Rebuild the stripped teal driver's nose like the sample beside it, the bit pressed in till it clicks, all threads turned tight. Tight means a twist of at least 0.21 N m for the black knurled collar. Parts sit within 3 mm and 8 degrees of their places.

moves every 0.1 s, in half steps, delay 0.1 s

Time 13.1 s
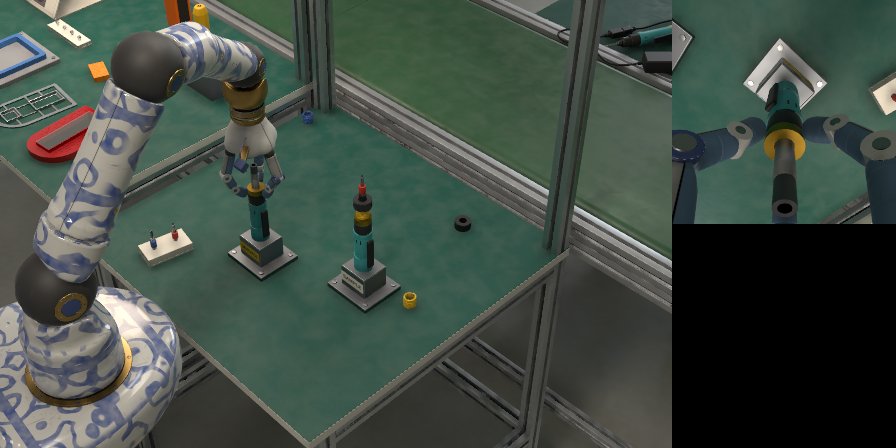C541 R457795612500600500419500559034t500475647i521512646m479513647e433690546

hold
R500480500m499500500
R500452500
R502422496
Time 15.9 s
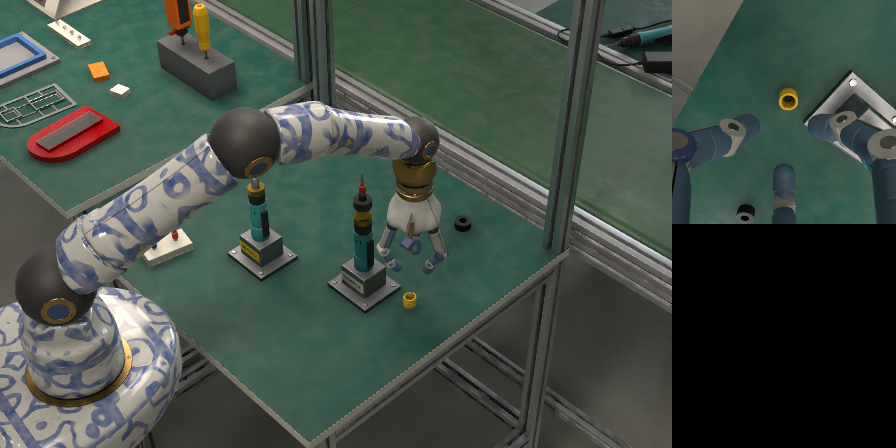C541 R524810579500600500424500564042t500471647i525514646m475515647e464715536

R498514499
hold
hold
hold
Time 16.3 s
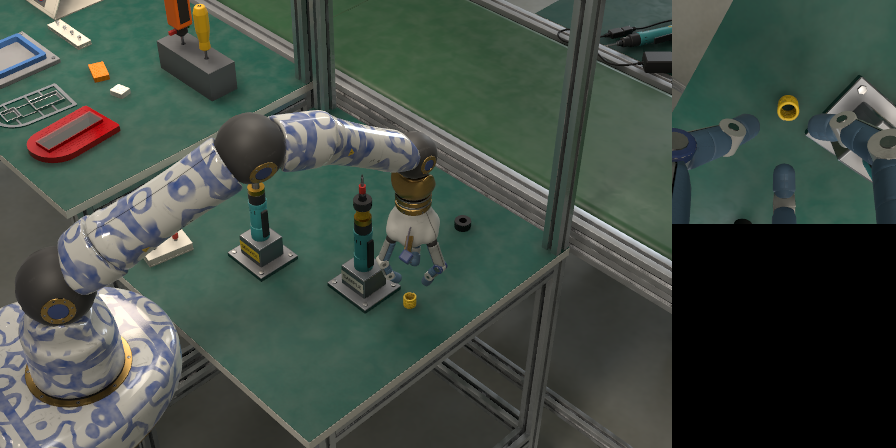C541 R524817579500600500424500564042t500471647i525514646m475515647e465717536

hold
R497522501
R496546500
R496560500
R497558501
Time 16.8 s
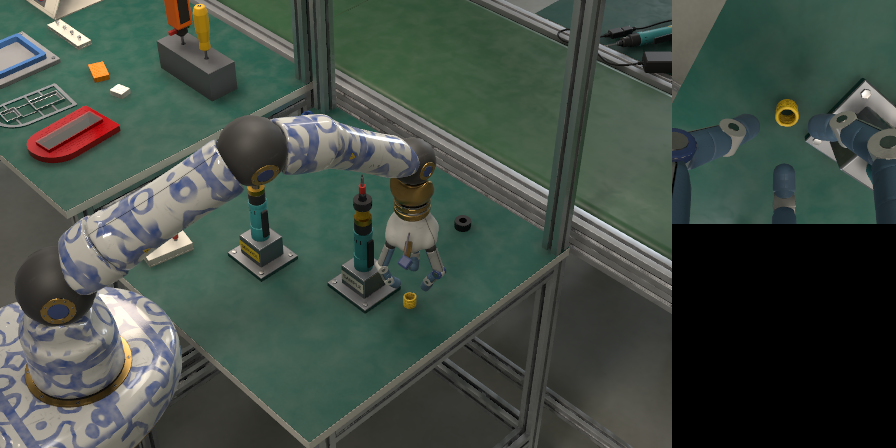C541 R524822579500600500424500564042t500471647i525514646m475515647e467719537

R499548502
R500534500
R501518498
hold
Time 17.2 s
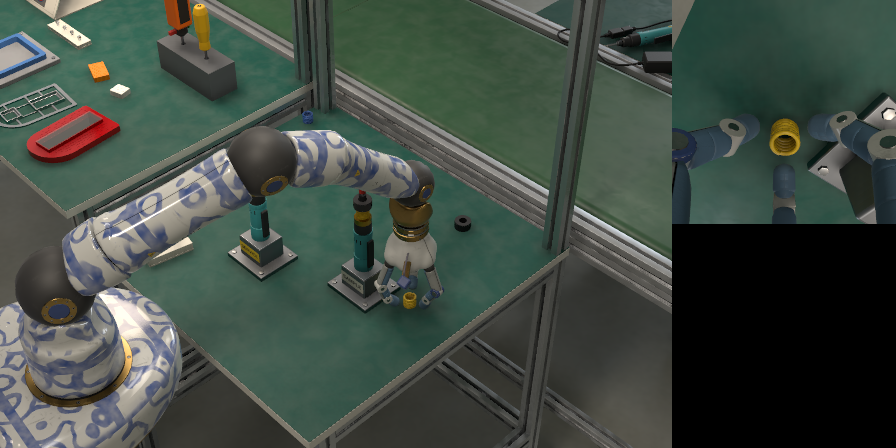C541 R523832579500600500424500564042t500471647i525514646m475515647e469724538

hold
hold
Rt500505500i496498500m504497500
hold
Rt500505500m504497500
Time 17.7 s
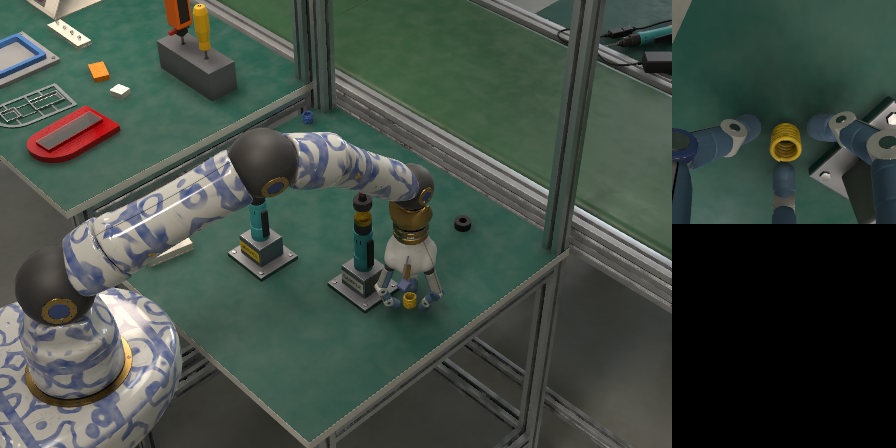C541 R523833579500600500424500564038t500474647i523513646m477513647e469724538

Rt500505500i496498500m504498500
Rt500505500i496498500m504498500
Rt500505500i496498500m504498500
Rt500505500i496498500m504498500
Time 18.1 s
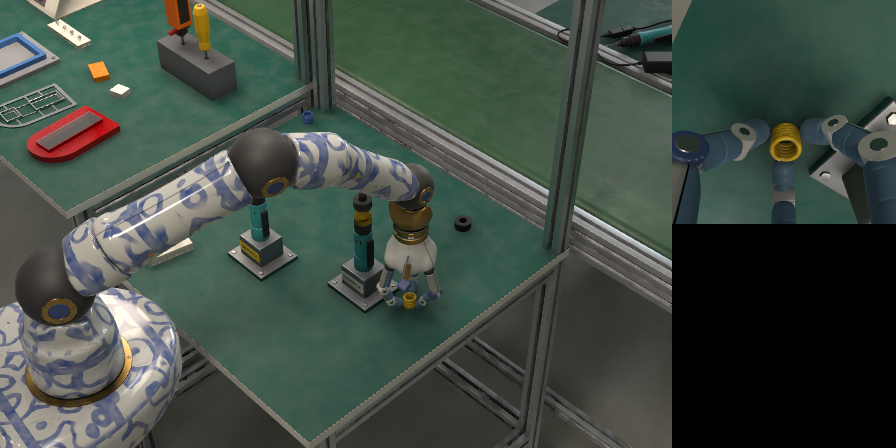C541 R523833579500600500424500564027t500480647i519511646m481511647e469724538

Rt500505500i496498500m504498500
Rt500505500i496498500m505498500
R500496500t500502499i498498499m503498499
R498472499t500505497i493495496m508495496
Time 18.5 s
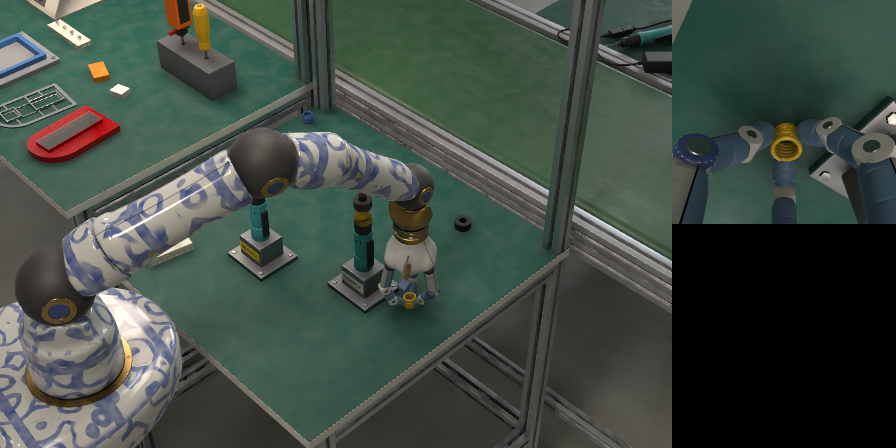C541 R523833579500600500424500564020t500484647i516510647m484510648e469724538

R498442499t500509495i487492493m513492492
R500414500t500511495i486493493m513492492
R500396500t500510495
R499388502
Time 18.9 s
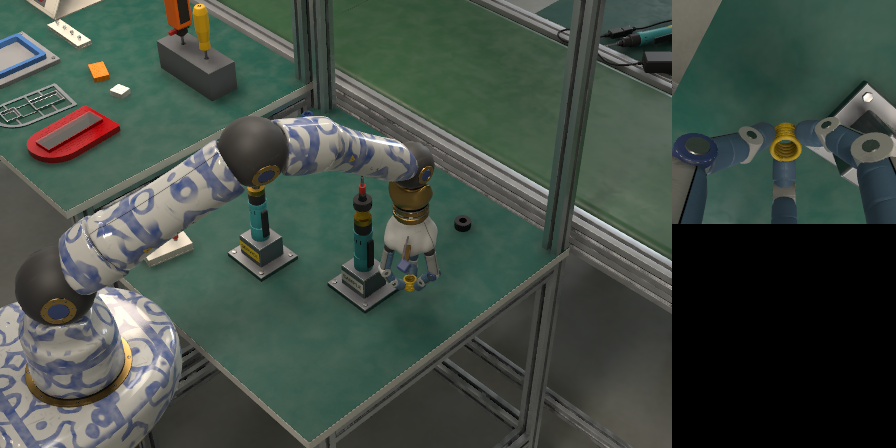C541 R523819579501600500424501565018t500485646i516509646m485509646e466718537

R498388499
R500388500
R499388502
R494390504
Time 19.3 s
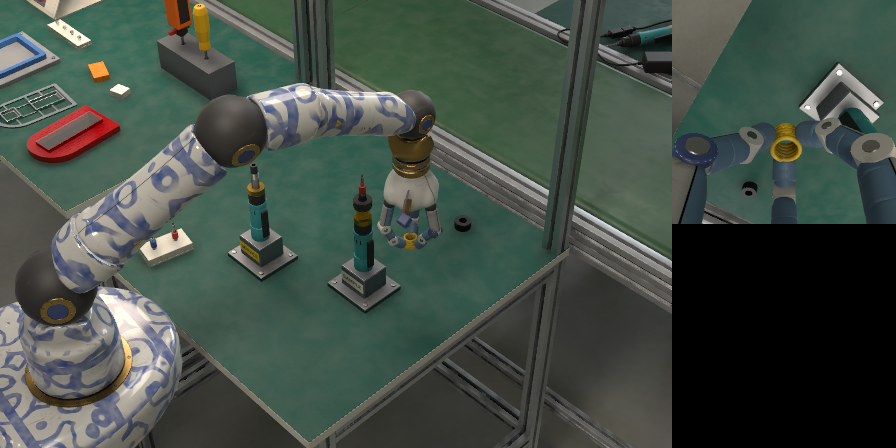C541 R523798579501600500424501564018t500485646i515509646m485509646e460708534

R486390506
R471394513
R459400520
R441414529
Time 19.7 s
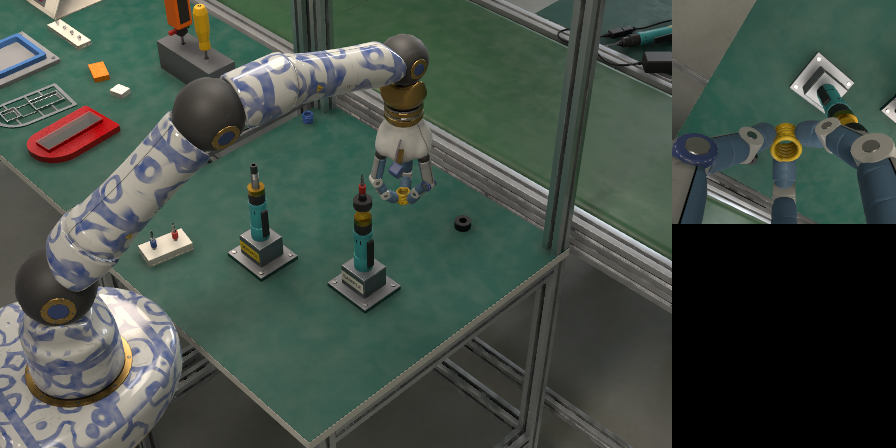C541 R519772581501600500424501564018t500485646i515509646m485509646e454700533

R426430537e458462499
R413450544
R407468548
R402484549501500503500
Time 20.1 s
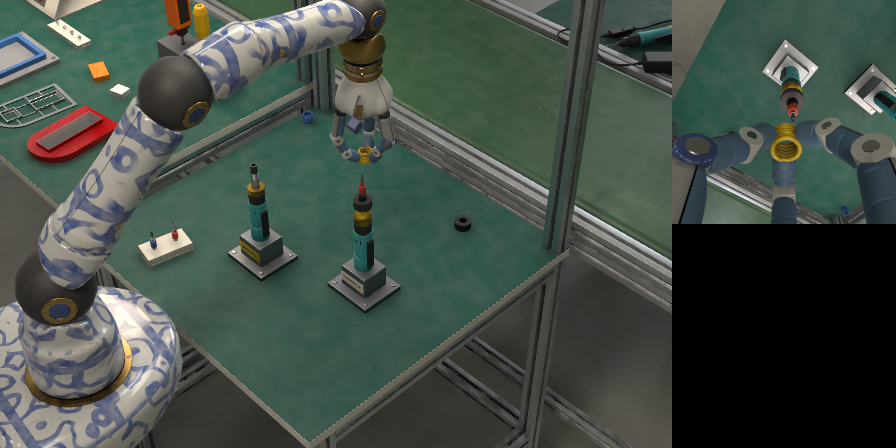C541 R502758589501600500424501565018t500485646i515509646m485509646e444692534

R400496548
R400504549
R401508551
R401512551
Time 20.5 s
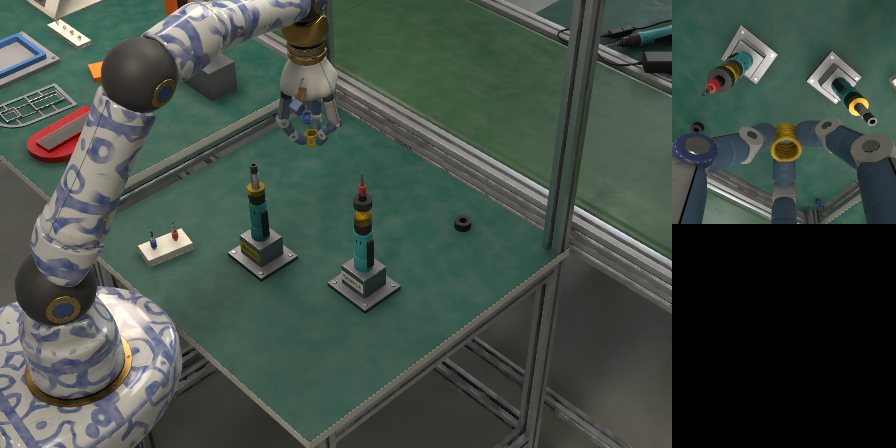C541 R481757600501600500424500565018t500485646i515509646m485509646e433685535

R402516549
R409522544
R425530539
R454538524
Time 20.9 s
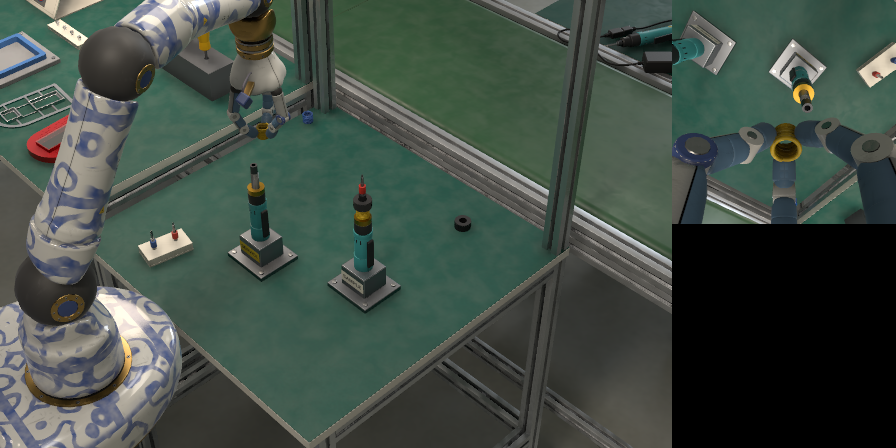C541 R461762610501600500424501565018t500485646i515509646m485509646e426683538

R480538508
R497524501
R500508500
hold
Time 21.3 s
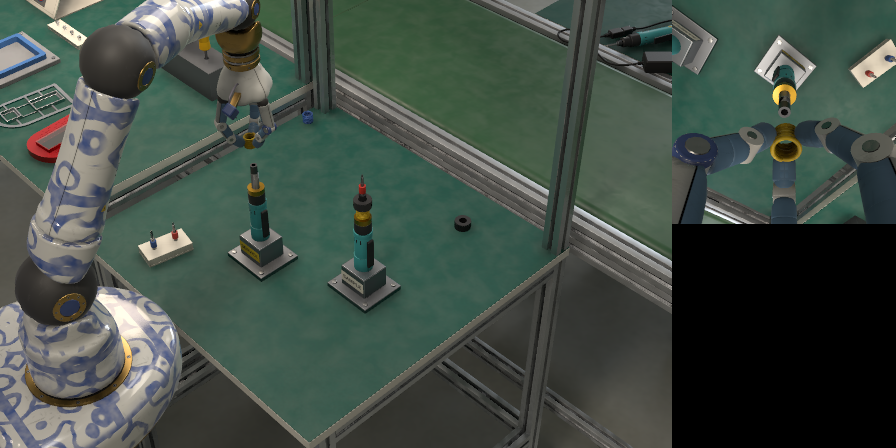C541 R457768612500600500424500565018t500485646i515509646m485509646e425684540

hold
R503524499
R503546499
R503544499
R500528500
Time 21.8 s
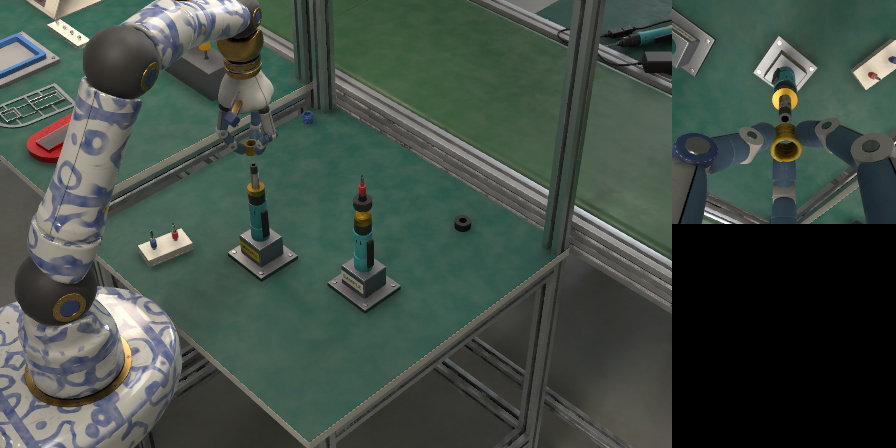C541 R457773612500600500424500565018t500485646i515509646m485509646e427684541

R498518499
R500516500
R500516500
R500520500i486494493m511492494
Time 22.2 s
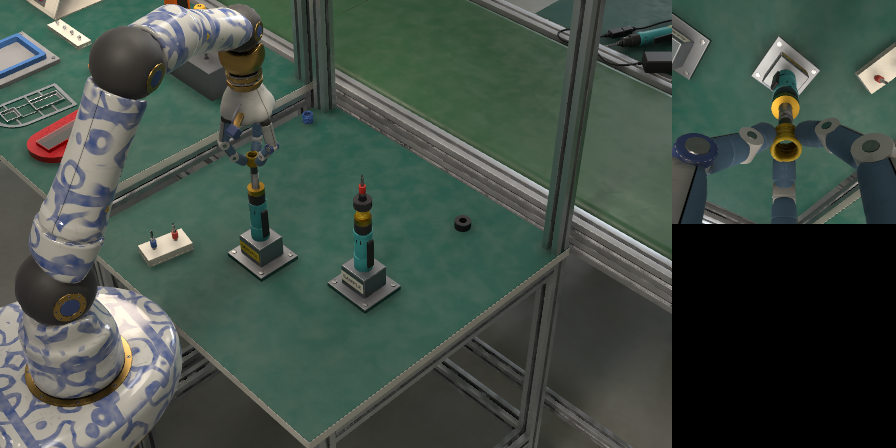C541 R457778612500600500424500565018t500485646i515509646m485509646e428685542

R500528500
R500536500
R502538501
R500536500
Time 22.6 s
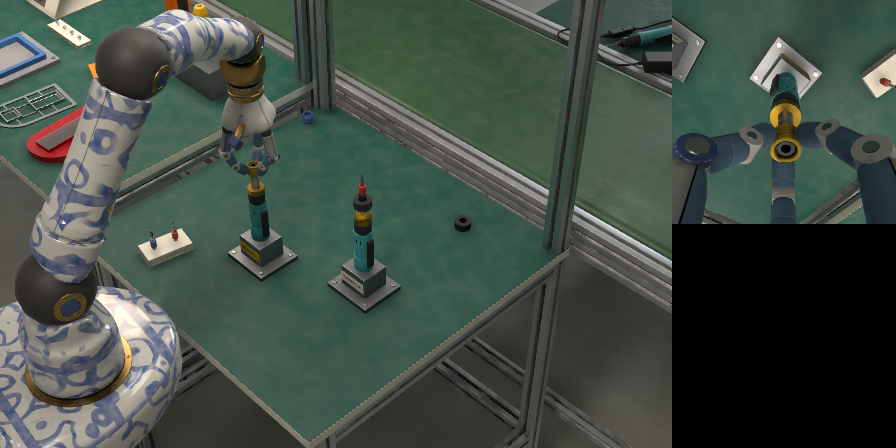C541 R457784612500600500424500564018t500485646i515510646m485508646e430687543

R500526500
R500518500
Ri488492493m513493493
R500502500
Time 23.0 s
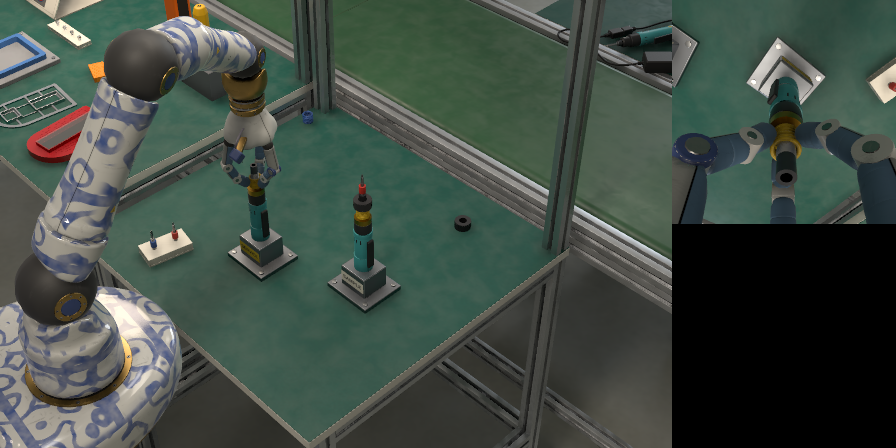C541 R457790612500600500424500565018t500485646i515510646m484508646e432688545

hold
hold
Rt500505498i493496497m507496497
R500500500500498500500t500501500i499500500m500500501
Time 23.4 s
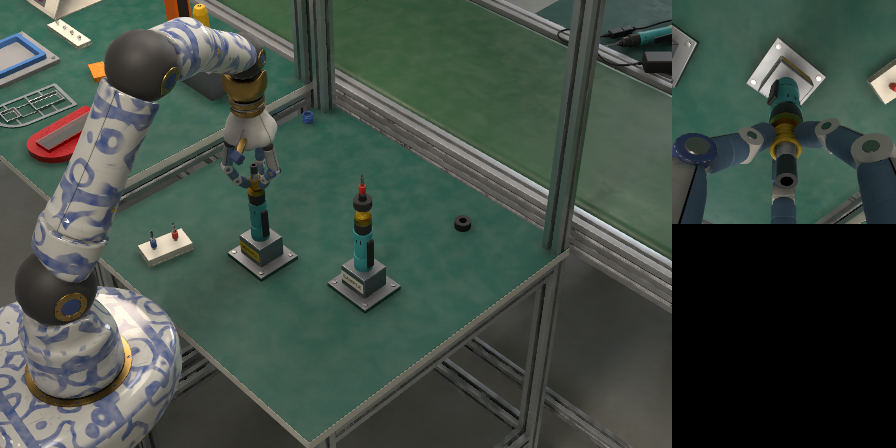C541 R457791612500600500424500565018t500485646i515509646m485508646e432688545

Rt500499500i501501500m499500500
Rt500498500i501501500m499501500
Rt500498499i502501499m498501499
Rt500497500i502501500
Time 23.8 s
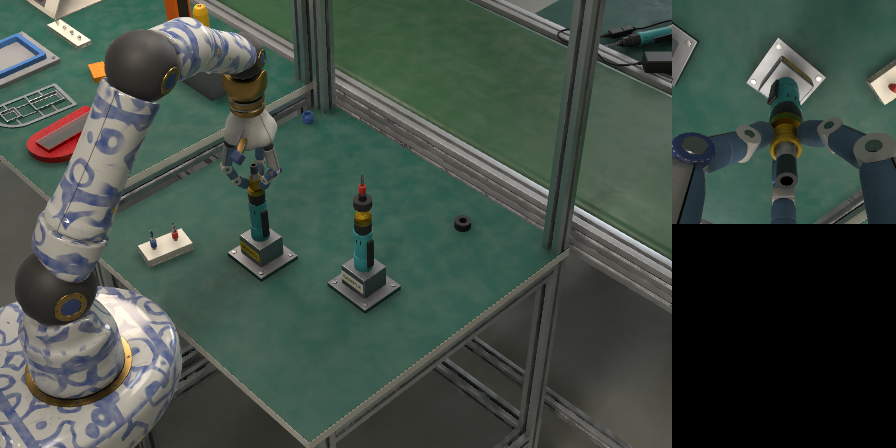C541 R457791612500600500423500564022t500483646i517510646m483509647e432688545

Rt500491500i508504500m493504500
Rt500488500i510505500m491506500
Rt500490500i508504500
hold
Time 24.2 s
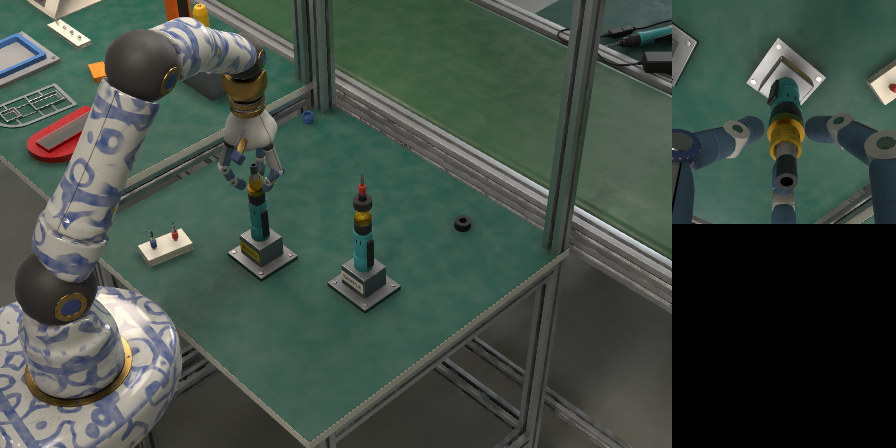C541 R457791612500600500423500564039t500473646i524514646m476514646e432688545

R500496500
R500476500
R500456500
R499450497
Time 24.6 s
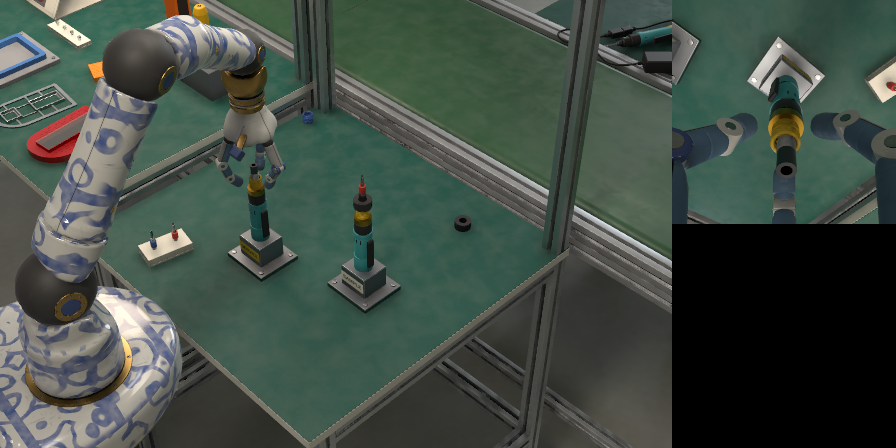C541 R457789612500600500423500564046t500469646i527515646m473516646e431688544

R501456498
R500474500
hold
hold
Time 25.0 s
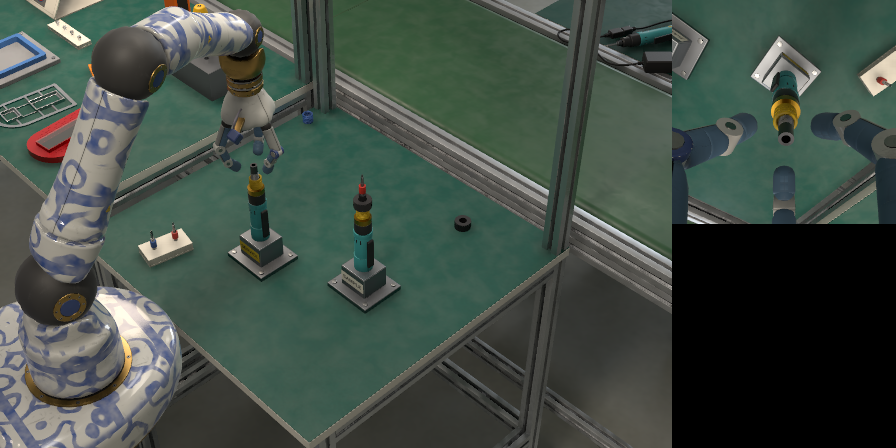C541 R457780612500600500423500564046t500469646i527515646m473516646e429686542

hold
R500496500
R500482500e503484499
R500464500e503466499
R501454498e501456498
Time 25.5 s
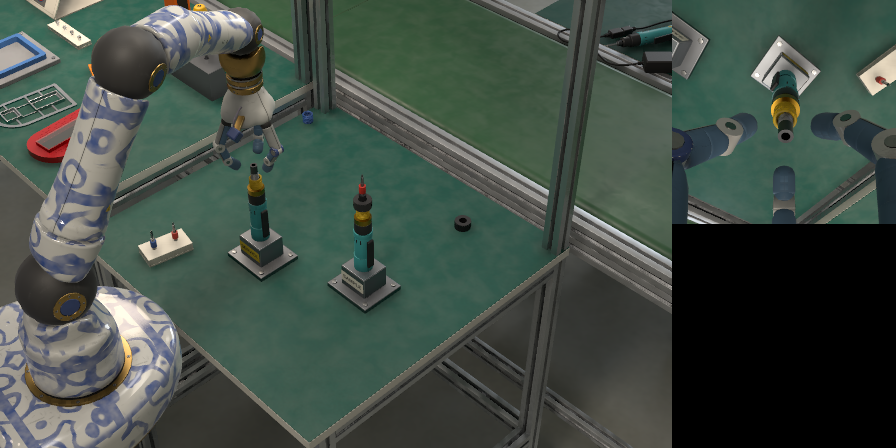C541 R457778612500600500423500564046t500469646i527515646m473516646e429685542

R500450500e499456497
R500452500e498458499
R500464500e502460501
R500482500e504470504
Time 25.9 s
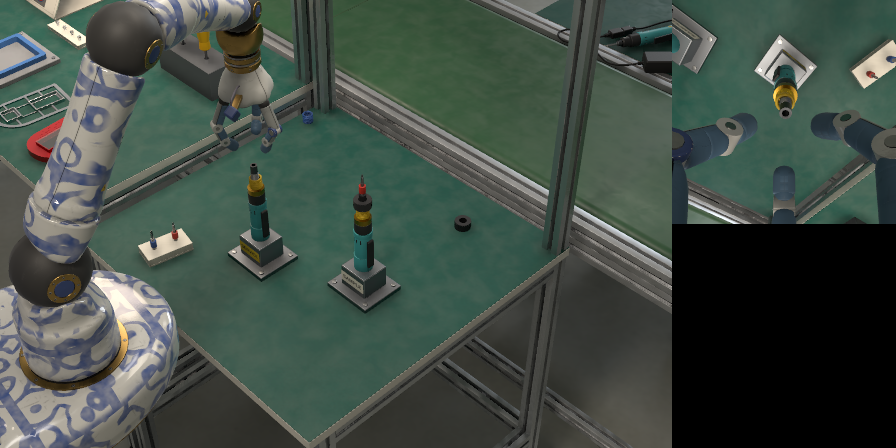C541 R457768612500600500423500564046t500469646i527515646m473516646e429675541

hold
hold
hold
hold
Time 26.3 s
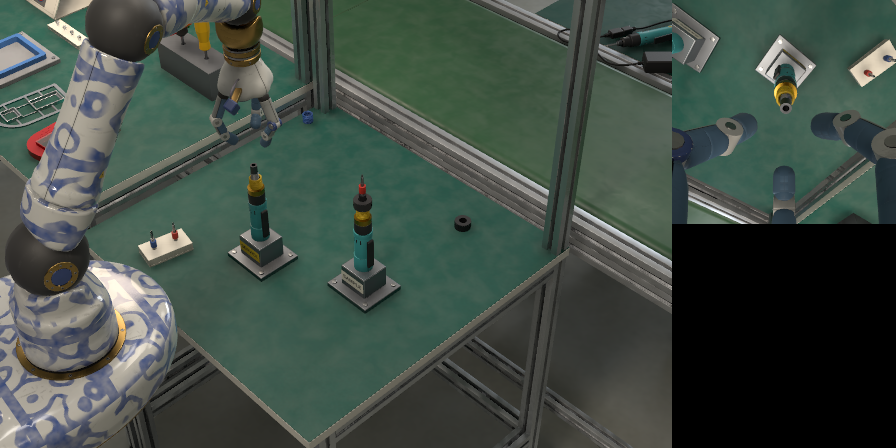C541 R457766612500600500423500564046t500469646i527515646m473516646e429671542

hold
B503501500
B510502500
B519504500
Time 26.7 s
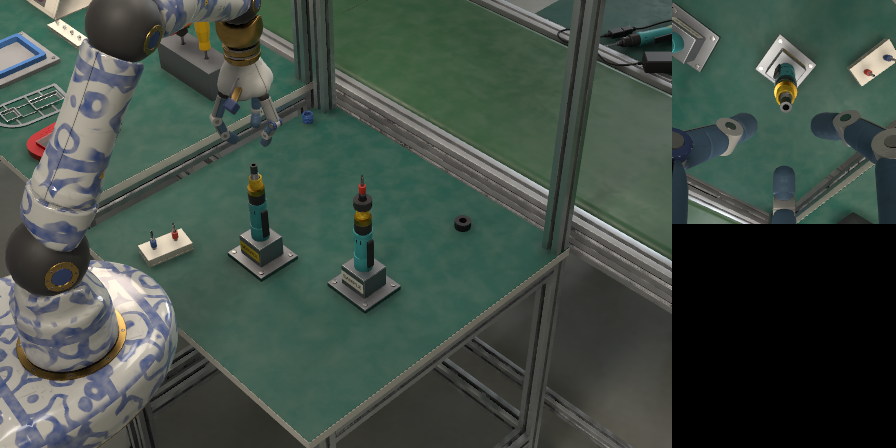C541 R457766612500600500423500564046t500469646i527515646m473516646e429671542

B528506500
R502500501 B534507500
B538507500
B539508500
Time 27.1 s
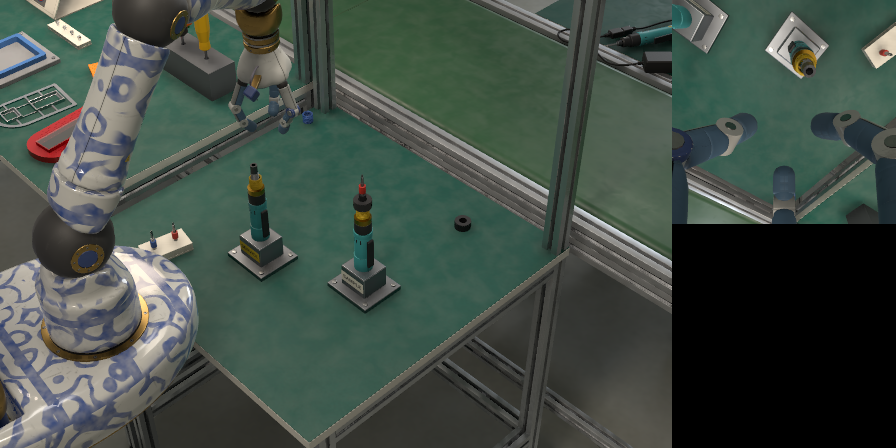C541 R466766622500600500423500564046t500469646i527515646m473516646e437671551

B538508500
B535507500
B530506500
B522505500
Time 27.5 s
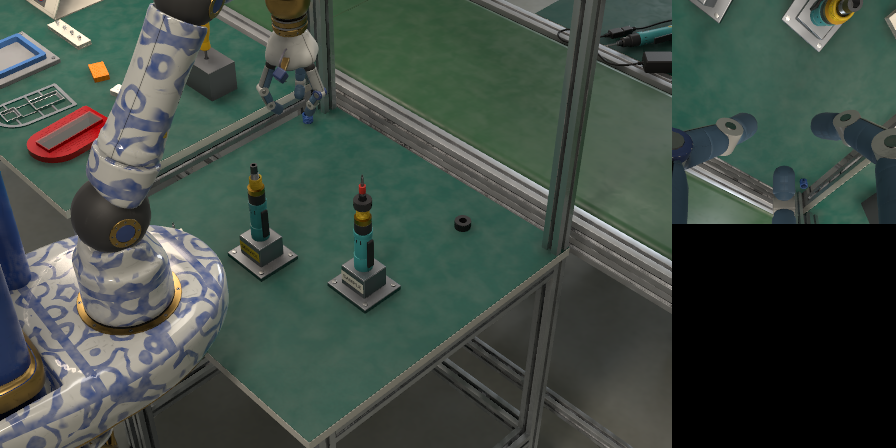C541 R476766634500600500423500564046t500469646i527515646m473516646e447671563

B513503500
hold
hold
hold
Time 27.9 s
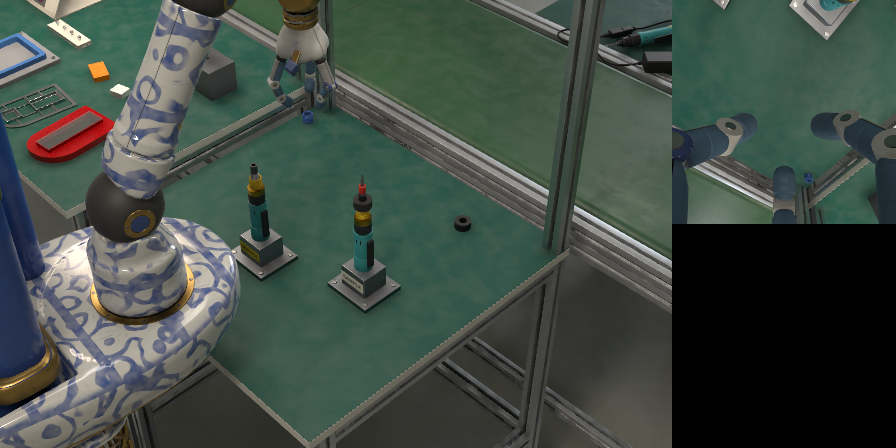C541 R480766638500600500423500564046t500469646i527515646m473516646e452671568

hold
hold
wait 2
E512510
E536530
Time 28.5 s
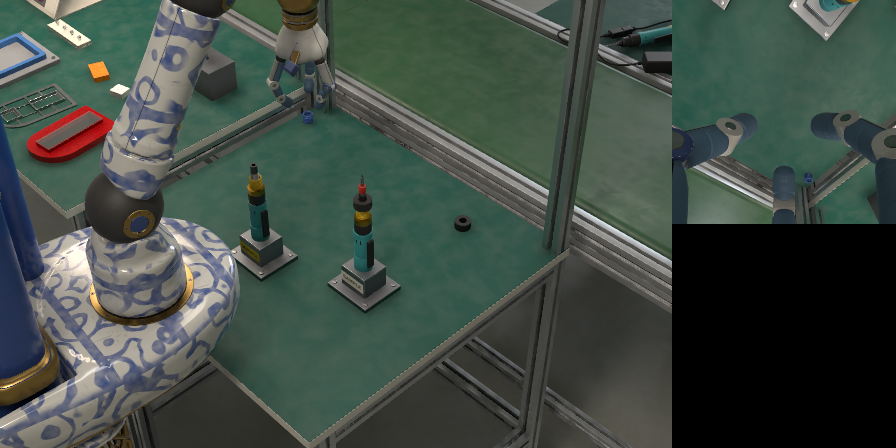C541 R479766638500600500423500564046t500469646i527515646m473516646e452671568

E562552
E573561
E561551
hold
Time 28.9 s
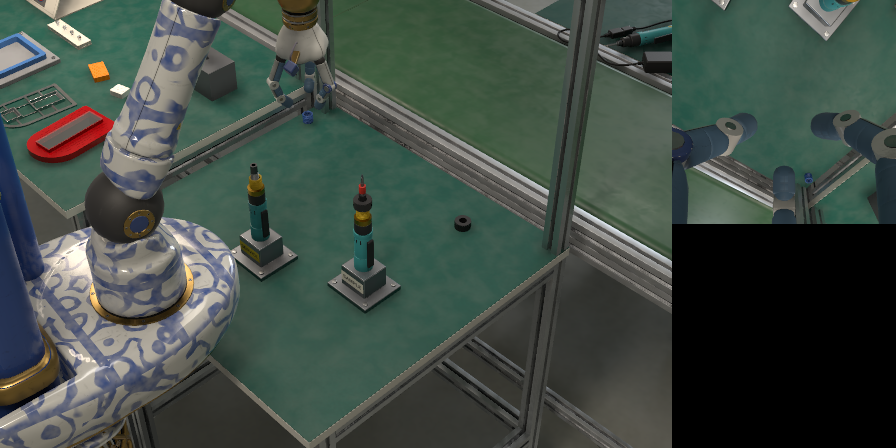C541 R479766638500600500423500564046t500469646i527515646m473516646e452671568

hold
hold
hold
hold
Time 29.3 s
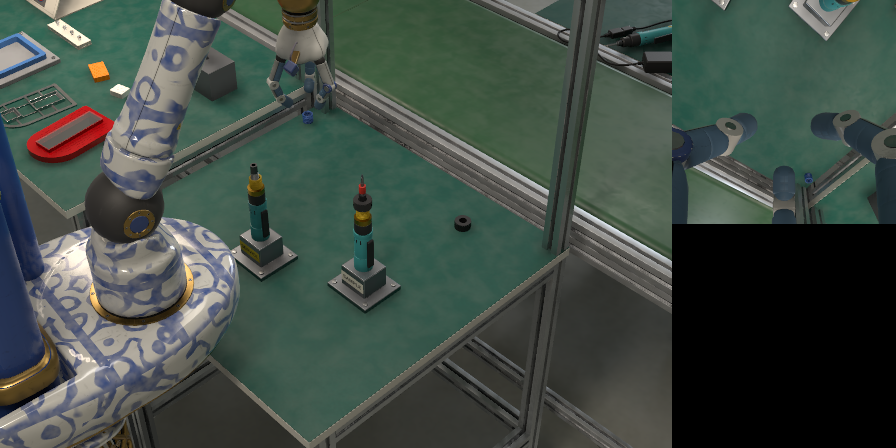C541 R479766638500600500423500564046t500469646i527515646m473516646e452671568

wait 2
R523514497500494500500
R545528495500488500500
R568544492500484500500
R581552491500478500500
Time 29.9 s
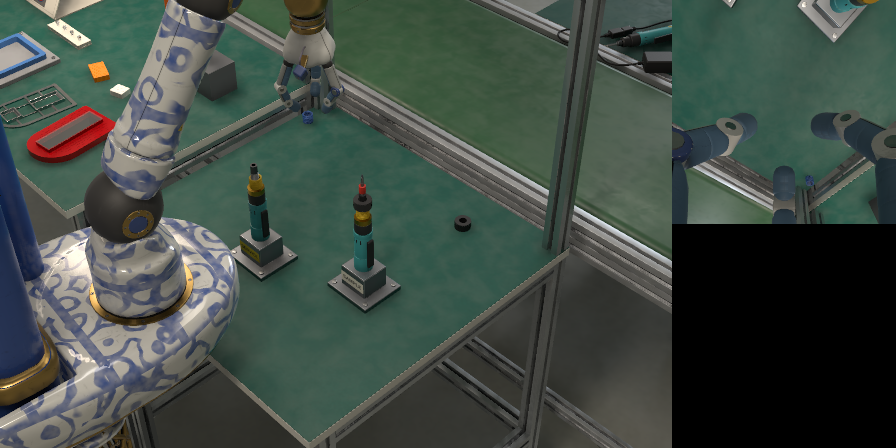C541 R484769637500600500420500561046t500469646i527515646m473516646e455673569

R586556491500476500500
R589556491501476499500
R589556491500476497500
R588556489500474497500
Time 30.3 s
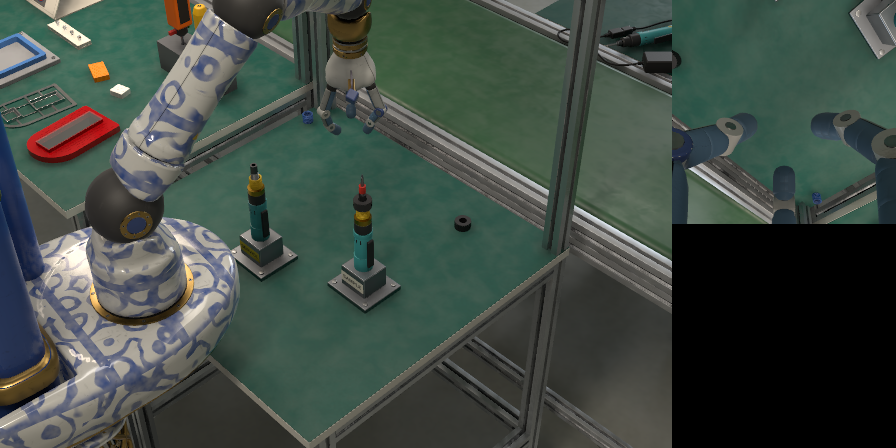C541 R500779636499600500412499548046t500469646i527515646m473516646e467682571

R589556491501474499500
R588556489501476499500
R586556491500476497500
R588556492500476497500
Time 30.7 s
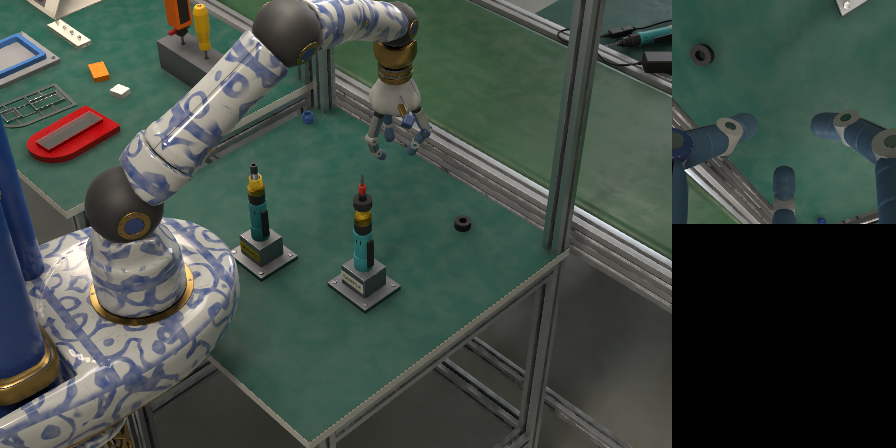C541 R521792633499600500404499529046t500469646i527515646m473516646e480695572

R588560492501480499500
R583562491501486499500
R581564491
R574564492500498497500
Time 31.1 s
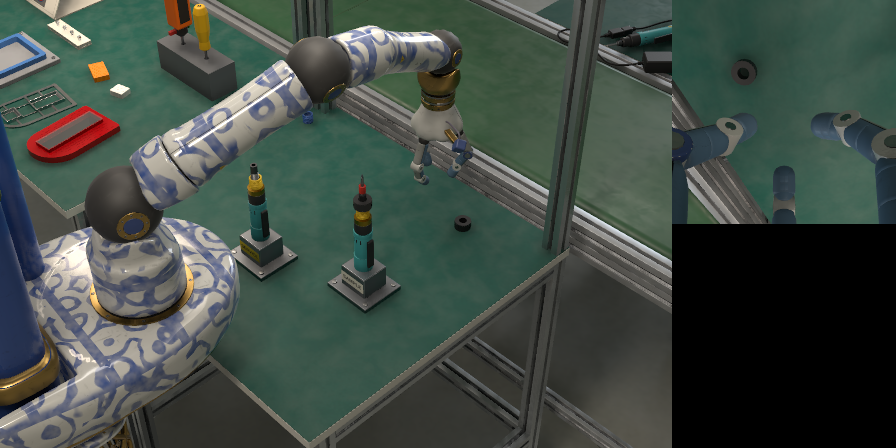C541 R539805632499600500401499514046t500469646i527515646m473516646e489713575

R554556495
R531544497
R514524500
hold
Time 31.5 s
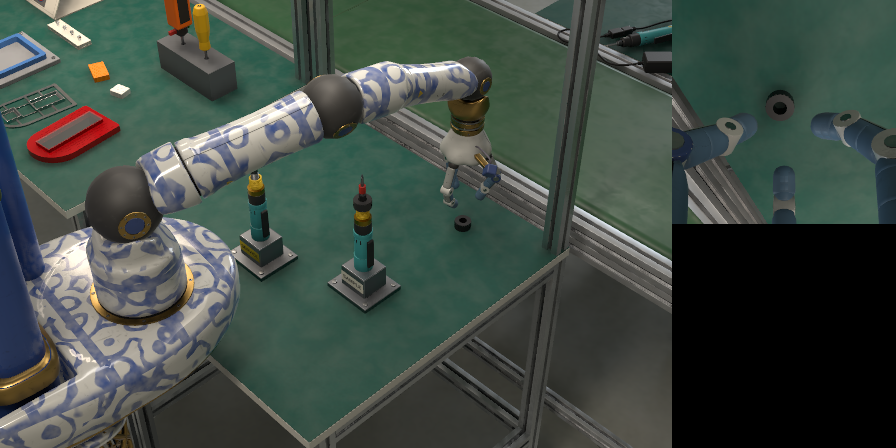C541 R551817630499600500401499513046t500469646i527515646m473516646e492731579

hold
hold
hold
R499522501
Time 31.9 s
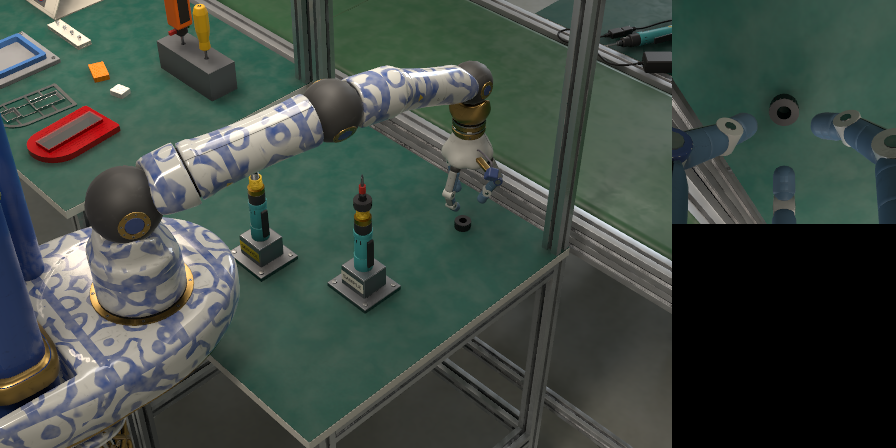C541 R551818630500600500401500513046t500469646i527515646m473516646e492732579

R500546503
R500558503
R500556500
R500548500
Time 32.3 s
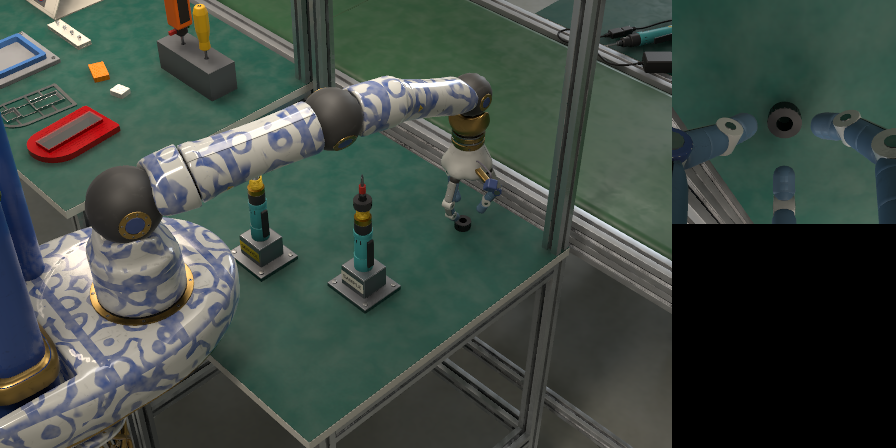C541 R551826631500600500401500514046t500469646i527515646m473516646e492738580

R501536501
R500518500
hold
hold
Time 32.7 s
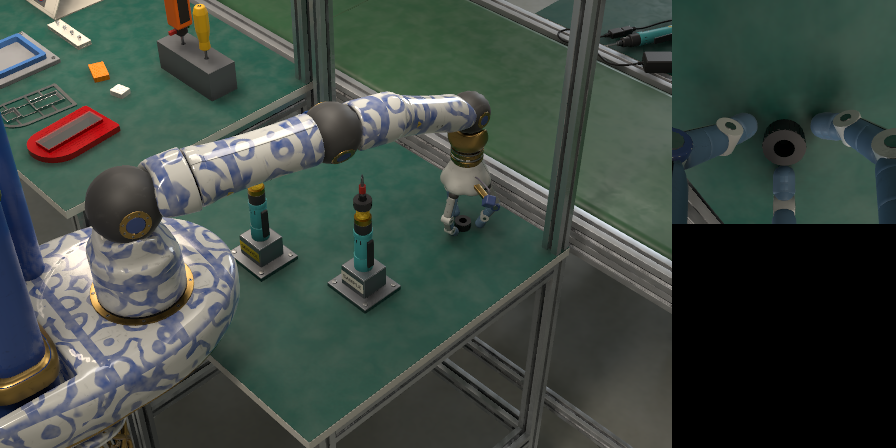C541 R551834631500600500401500514046t500469646i527515646m473516646e492744582

hold
R501500501t500502500i499499500m502499500
Rt500504500i497498500m504498500
Rt500504500
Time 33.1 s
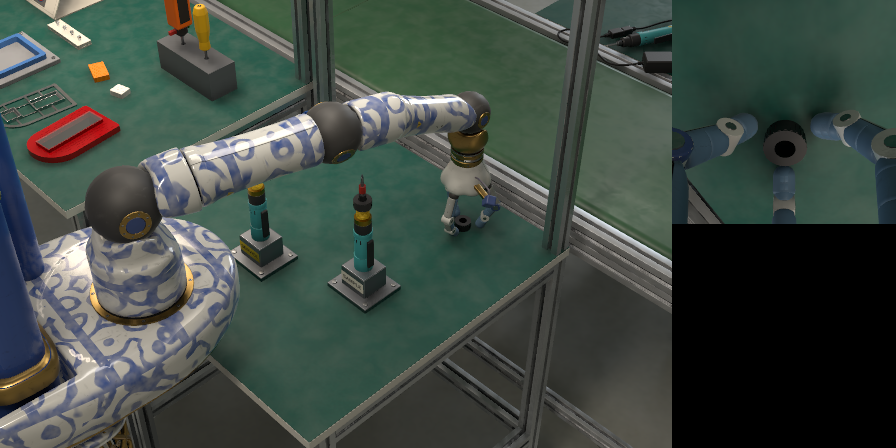C541 R551834631500600500401500514045t500470646i527515646m473516646e492744582

Rt500504500i497498500m504498500
Rt500504500i497498500m504498500
Rt500504500i497498500m504498500
Rt500504500i497498500m504498500
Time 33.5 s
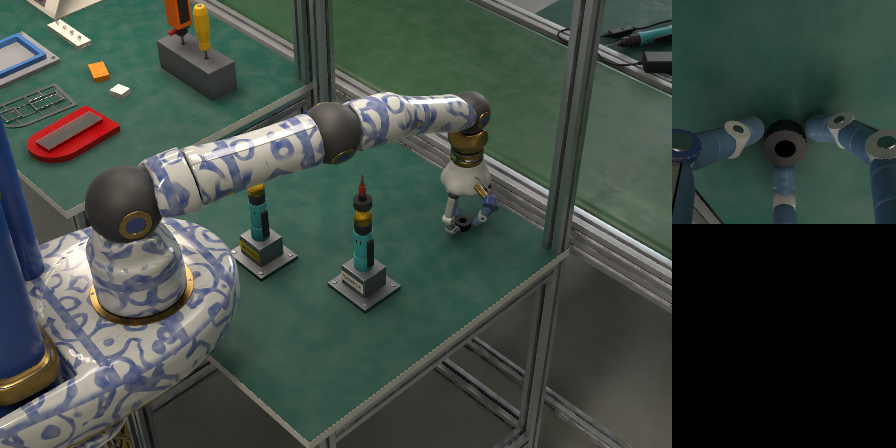C541 R551834631500600500401500514036t500475646i523513646m478513646e492745582

Rt500504500i497498500m504497500
Rt500504500i497498500m504497500
R499496499t500499500i500501500m500499500
R493478499500496500500t500509496i488493495m512493494
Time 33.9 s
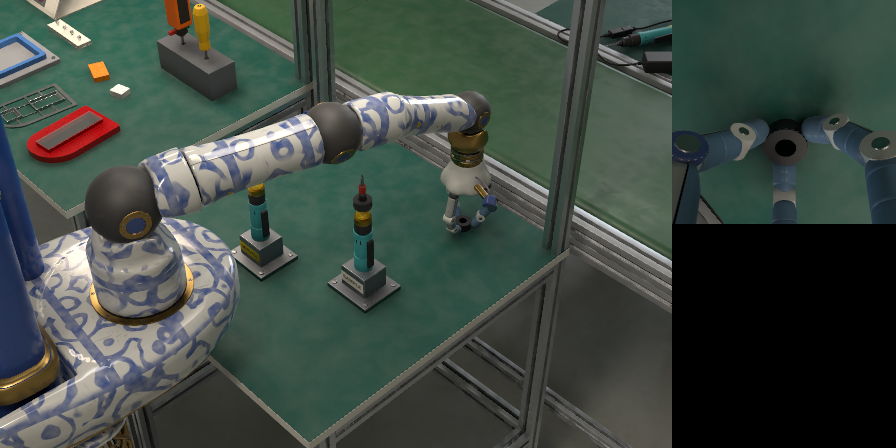C541 R551834631500600500401500514028t500479647i521511646m481511647e492745582

R483454497500492500500t500520490i476486486m524486484
R459436493500486500500t500527485i468482478m532482476
R435428488500482500500m531482477
R419426484500482500500m530482478
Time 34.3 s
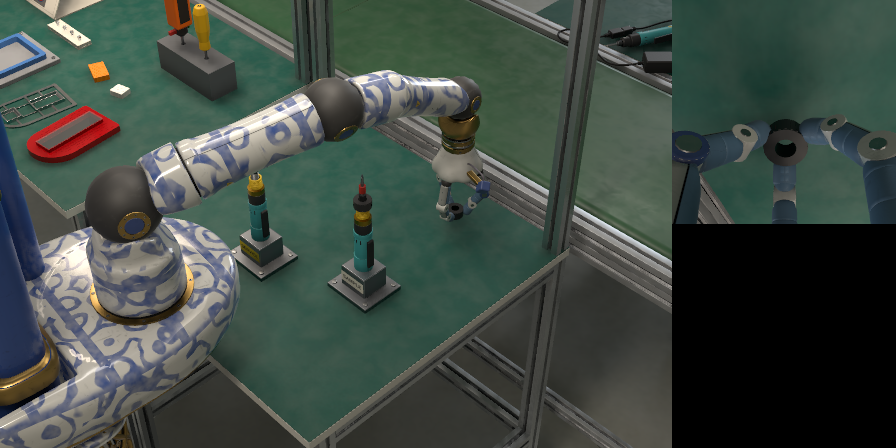C541 R547826630501600500400501508025t500480646i519510646m483510645e493731578

R414428484500482503500t500524486
R411432484500482503500
R411434484499480501500
R410436482499480501500
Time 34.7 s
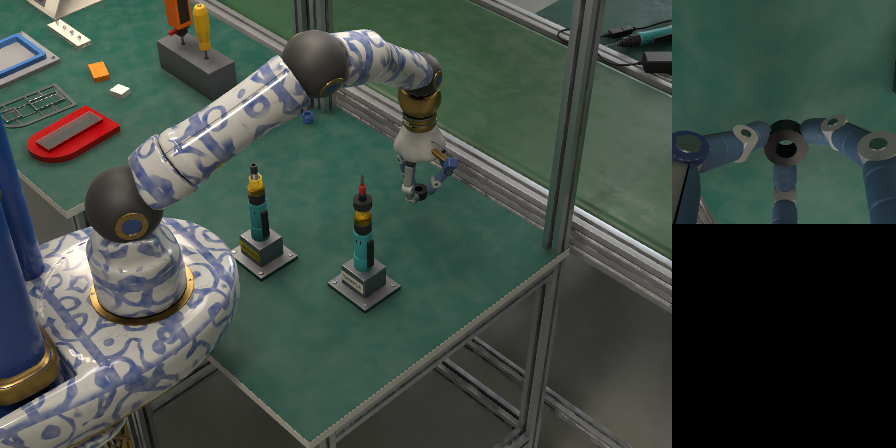C541 R530811627501600501400501494024t500481645i519511646m483511645e487706570

R410436483499482504500e459428464
R410436482499482504500
R410438483499480501500
R408438484499480501500
